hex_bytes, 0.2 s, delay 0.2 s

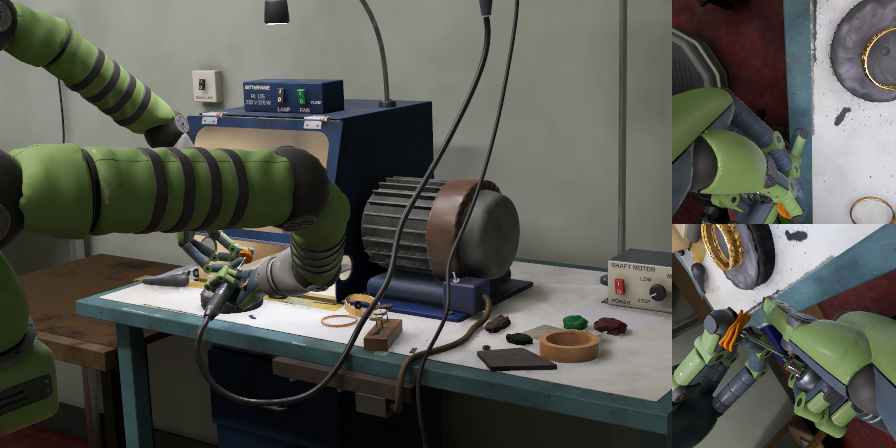R -262 443 1839, -92 -28 28, -12 87 48, 0, tips 73 112 91, 22 34 57, 5 35 55. L -183 436 1887, 80 57 -18, 59 -80 6, 0, tips 15 -29 146, 22 -39 143, 6 -49 143. Camera 565, -1 20 98, 100 4 0

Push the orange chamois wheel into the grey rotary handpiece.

7FF8057FC8008077FAFFF8008008008008008008008008008228267E17E9820807FF37FE8688078167DB816800800800
